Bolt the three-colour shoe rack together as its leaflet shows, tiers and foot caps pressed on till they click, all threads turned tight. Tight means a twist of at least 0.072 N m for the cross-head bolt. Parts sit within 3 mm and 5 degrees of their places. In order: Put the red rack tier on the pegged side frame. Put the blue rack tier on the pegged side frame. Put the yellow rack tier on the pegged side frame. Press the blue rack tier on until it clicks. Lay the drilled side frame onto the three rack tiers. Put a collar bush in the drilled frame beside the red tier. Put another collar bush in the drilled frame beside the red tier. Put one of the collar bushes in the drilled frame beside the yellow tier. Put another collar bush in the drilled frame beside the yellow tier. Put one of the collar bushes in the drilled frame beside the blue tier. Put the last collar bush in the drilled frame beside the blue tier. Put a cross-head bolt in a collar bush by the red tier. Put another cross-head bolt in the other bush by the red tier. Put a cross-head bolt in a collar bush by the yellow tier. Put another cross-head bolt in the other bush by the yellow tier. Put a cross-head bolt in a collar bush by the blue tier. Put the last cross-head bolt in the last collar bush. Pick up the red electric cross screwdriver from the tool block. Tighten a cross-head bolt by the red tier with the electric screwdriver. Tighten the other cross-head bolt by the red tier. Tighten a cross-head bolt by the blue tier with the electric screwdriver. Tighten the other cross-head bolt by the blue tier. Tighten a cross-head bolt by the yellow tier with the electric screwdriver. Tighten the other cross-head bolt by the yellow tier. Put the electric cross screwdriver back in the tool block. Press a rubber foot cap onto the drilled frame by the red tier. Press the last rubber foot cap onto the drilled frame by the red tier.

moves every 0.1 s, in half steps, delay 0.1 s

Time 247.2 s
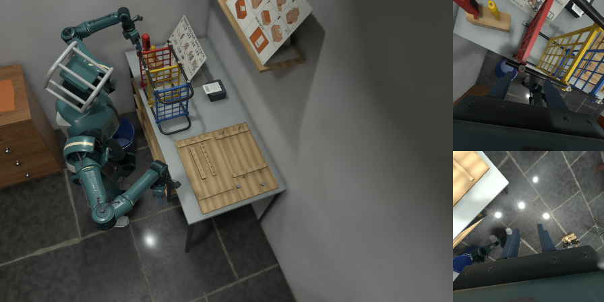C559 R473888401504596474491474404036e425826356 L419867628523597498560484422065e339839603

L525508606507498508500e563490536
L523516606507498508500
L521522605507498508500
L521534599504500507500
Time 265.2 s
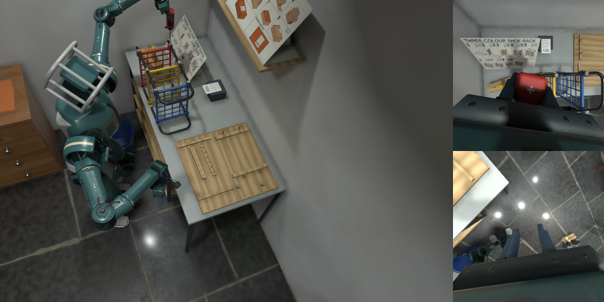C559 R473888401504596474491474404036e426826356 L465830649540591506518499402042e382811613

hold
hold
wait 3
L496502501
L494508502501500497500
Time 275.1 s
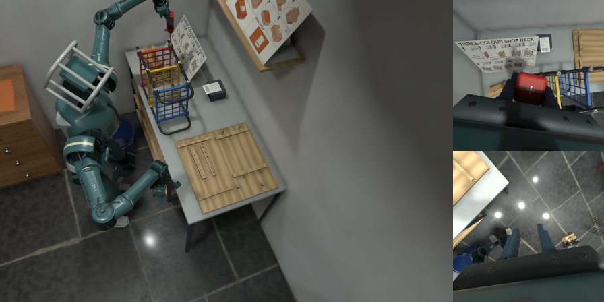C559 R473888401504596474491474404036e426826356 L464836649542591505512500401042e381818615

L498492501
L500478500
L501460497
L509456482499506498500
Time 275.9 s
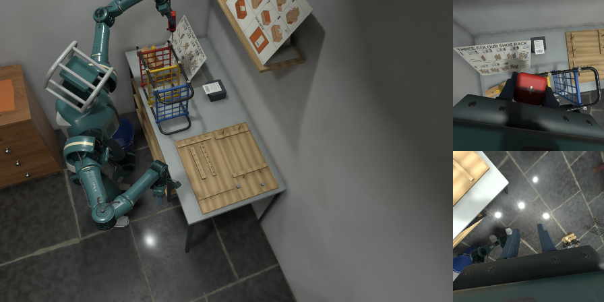C559 R473888401504596474491474404036e426826356 L470828637545589500502499400042e382812613

L546498392497528497500
L547492389497528499500
L547492389498528501500
L545498390498526501500
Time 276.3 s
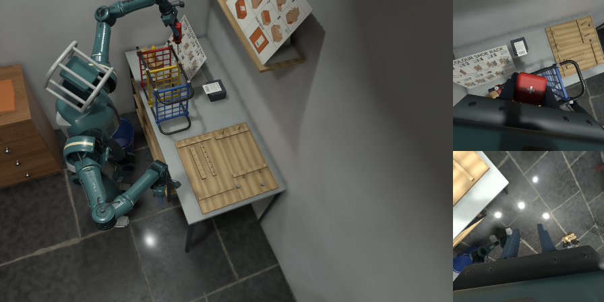C559 R473888401504596474491474404036e426826356 L478828617545589491485497401042e384809612

L545504390498524501500
L546502392501522502500
L546496394503518503500
L544492399505516503500
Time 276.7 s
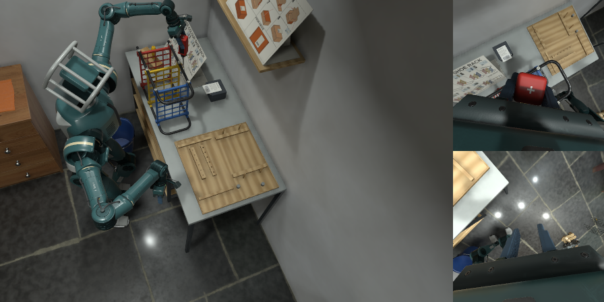C559 R473888401504596474491474404036e426826356 L488828595542590484469497405042e391800607

L541492408505516503500
L532502432503512503500
L521516461503506501500
L509520484
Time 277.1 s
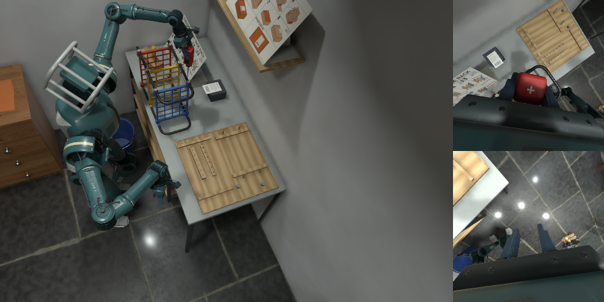C559 R473888401504596474491474404036e426826356 L496829577538591483460500408042e402792599

L503510495500502500500
L500500500
hold
hold
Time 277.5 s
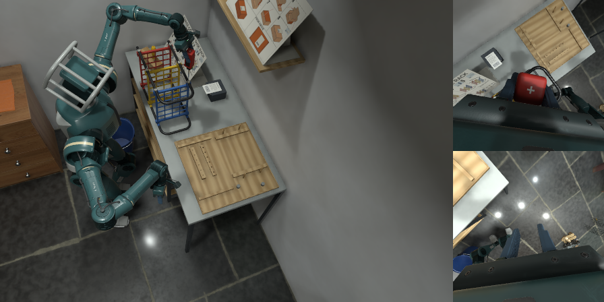C559 R473888401504596474491474404036e426826356 L496830576538591483459500409042e403792600

L499498504
L501500508
L503504508
L501508504
L500510500
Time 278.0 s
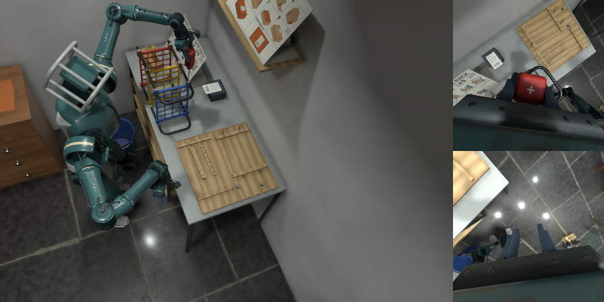C559 R473888401504596474491474404036e426826356 L497831578538591483459500409042e403793600

L497508499
L498506501
L500504500
L500504500
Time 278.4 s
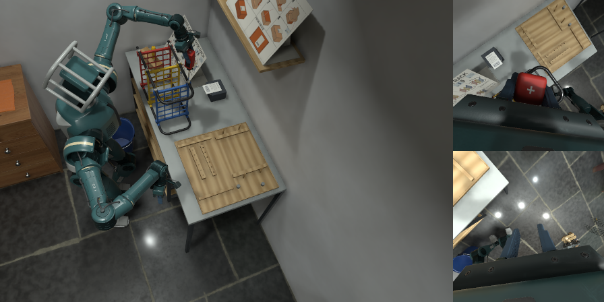C559 R473888401504596474491474404036e426826356 L497833578538591483459500409042e403793601

hold
hold
hold
hold
L500498500500494500500
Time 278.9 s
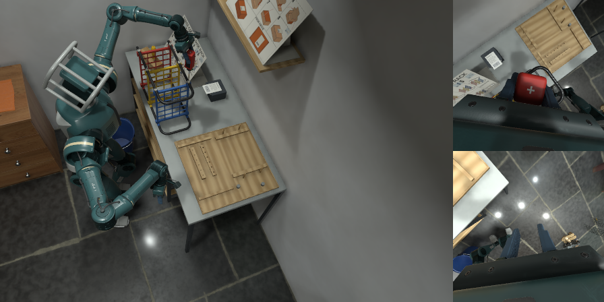C559 R473888401504596474491474404036e426826356 L497834578538591483459500409042e403793601

L500498500500488500500
L498496501500484500500
L498494501500486500500
L500492500
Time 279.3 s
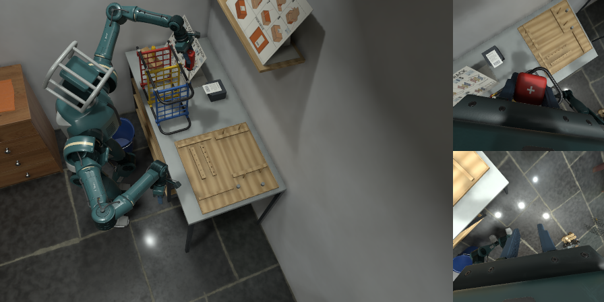C559 R473888401504596474491474404036e426826356 L497834578539591485466499406042e402792600

L500490500500500500500
L499484498500512500500
L499480498500520500500
L499482498500516500500
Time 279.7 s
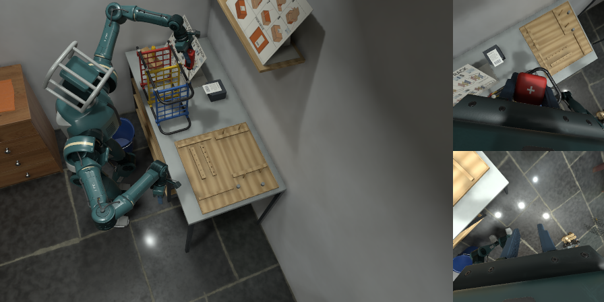C559 R473888401504596474491474404036e426826356 L497832578539591485466499406042e402792600

L500486500
L500490500
hold
hold
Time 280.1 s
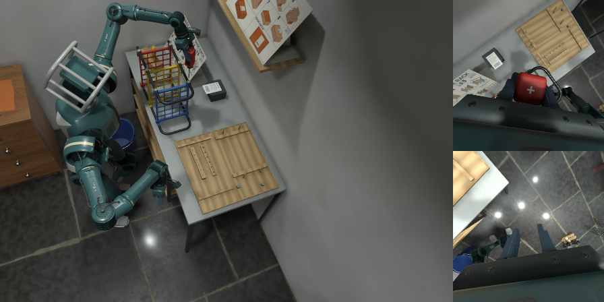C559 R473888401504596474491474404036e426826356 L497829578538591483459499409042e403792599

hold
L499504498
L501510497
L501514497
L499512498
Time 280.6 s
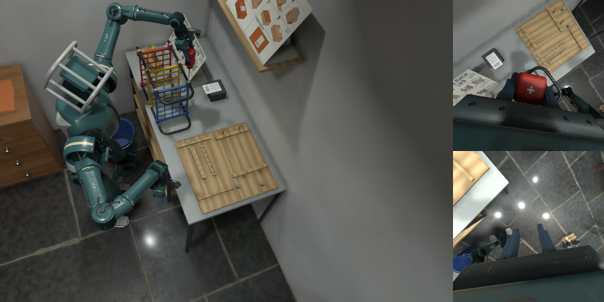C559 R473888401504596474491474404036e426826356 L497830577538591483459499409042e403792600

L498510501
L498508501
L500506500
L500504500
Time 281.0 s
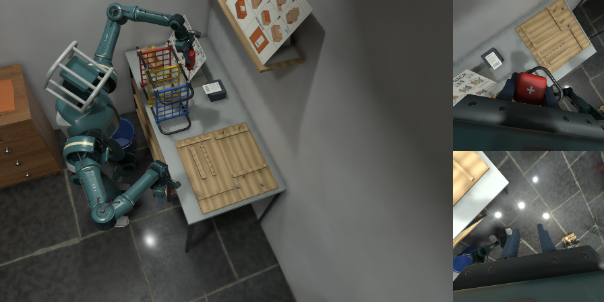C559 R473888401504596474491474404036e426826356 L497833577538591483459500409042e403793600

L500502500
hold
hold
hold
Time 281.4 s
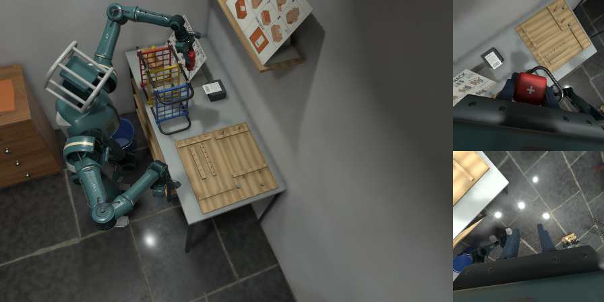C559 R473888401504596474491474404036e426826356 L497834577537591483459500409042e403793600

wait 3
L500498500499494498500
L500498500499488498500
L500496500499486498500
L500496500500488500500
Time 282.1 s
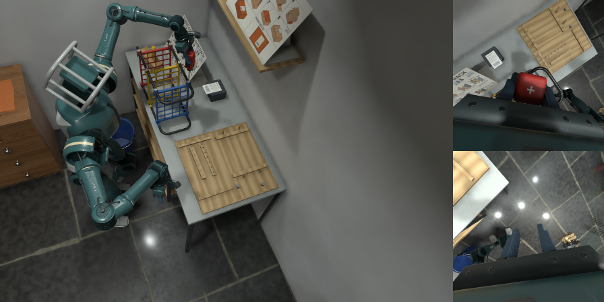C559 R473888401504596474491474404036e426826356 L497834578538591485463500407042e403793600

L500494500500492500500
L500490500500498500500
L499482498500510500500
L499478498500520500500
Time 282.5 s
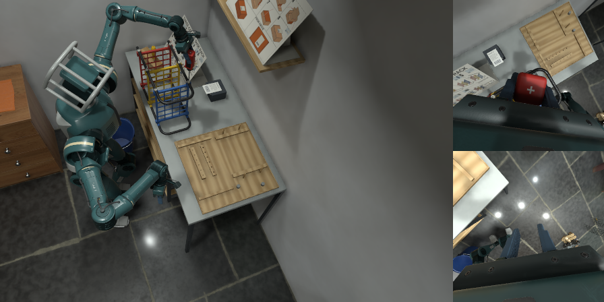C559 R473888401504596474491474404036e426826356 L497832577539591486468500405042e403792599

L499482498500516500500
L498486501
hold
L499494498
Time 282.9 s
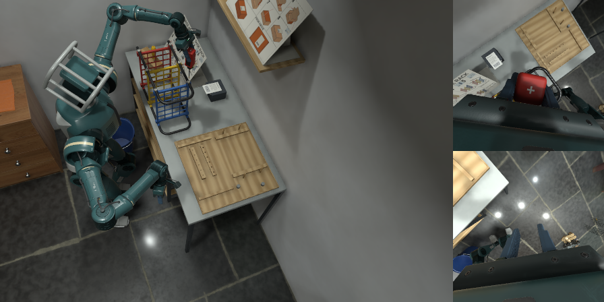C559 R473888401504596474491474404036e426826356 L497830577538591483460499409042e403792600

hold
hold
L498504501
L497510503
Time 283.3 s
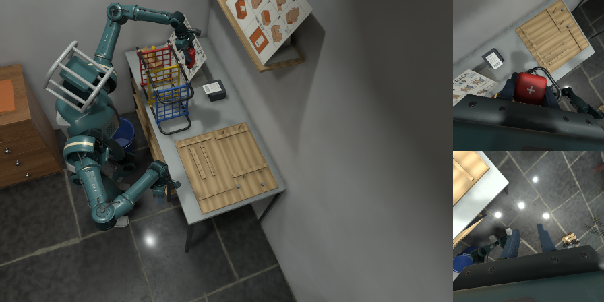C559 R473888401504596474491474404036e426826356 L497829577538591483460500408042e403792599

L497512503
L496510501
L497510499
L500508500
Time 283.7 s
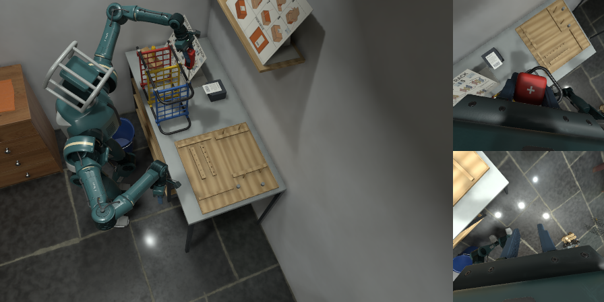C559 R473888401504596474491474404036e426826356 L496832578538591483460500408042e403793601

L500508500
L500506500
hold
hold
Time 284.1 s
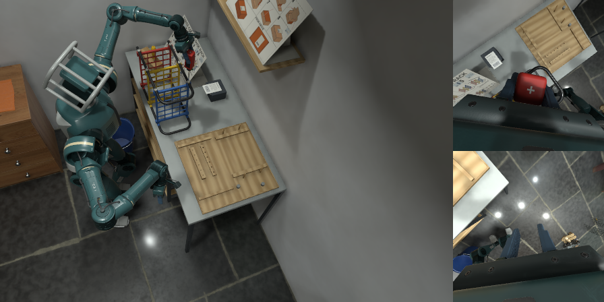C559 R473888401504596474491474404036e426826356 L497834578538591483460500408042e403794601

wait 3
L498502501
L498504501
hold
hold
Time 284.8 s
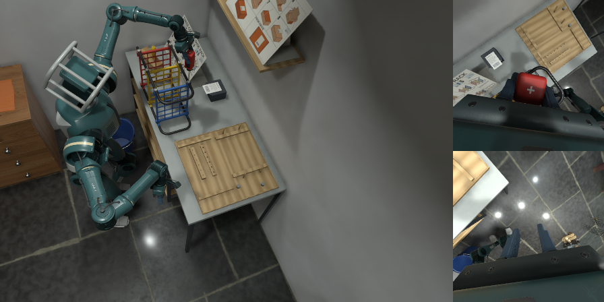C559 R473888401504596474491474404036e426826356 L496834578538591483460500408042e402794601

L500504500
hold
L500508500
L500512500501502502500e499496498
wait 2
L501514502
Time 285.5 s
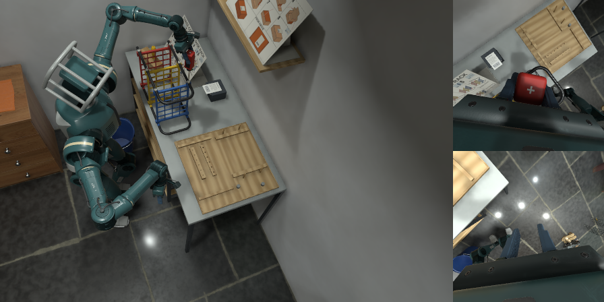C559 R473888401504596474491474404036e426826356 L496834577539591483459501409042e402793601

L501514502499502503500
hold
hold
hold
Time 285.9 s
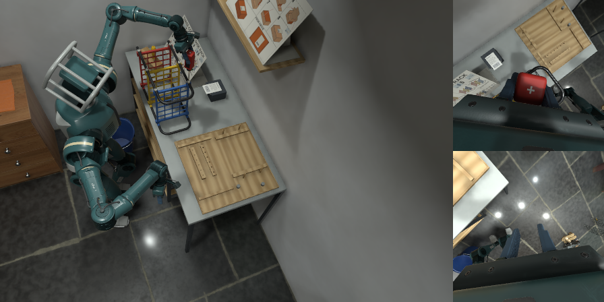C559 R473888401504596474491474404036e426826356 L496834577538591483458500409042e402793601

L500514500501502502500
hold
hold
hold
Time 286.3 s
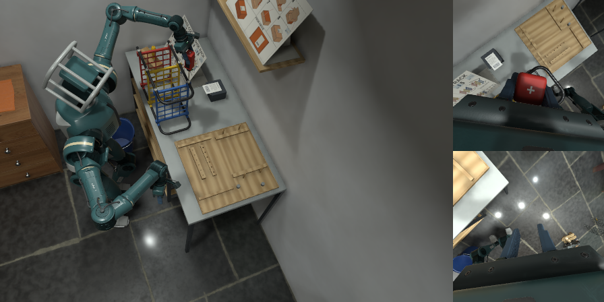C559 R473888401504596474491474404036e426826356 L496834577539591483457501409042e402793601

L501514502499502503500
hold
hold
L502514499
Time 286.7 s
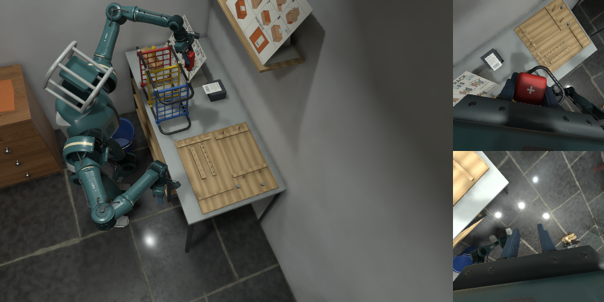C559 R473888401504596474491474404036e426826356 L496834577538591482457501410042e402794601

L502514499501502502500
hold
L501510502499502503500
hold
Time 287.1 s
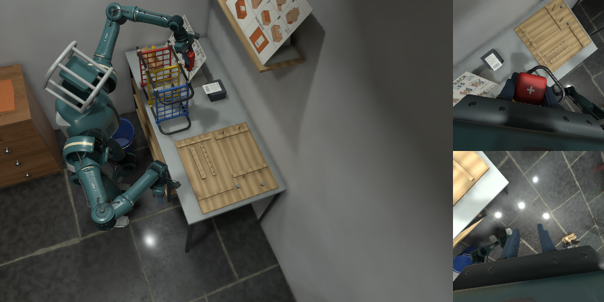C559 R473888401504596474491474404036e426826356 L496834577538591482456501410042e402794601

L501508502499502503500
hold
L500508500
hold
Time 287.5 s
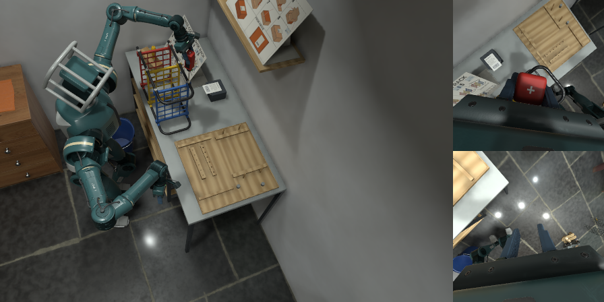C559 R473888401504596474491474404036e426826356 L496834577538591481455500411042e403794601

L500508500501502502500
hold
hold
hold
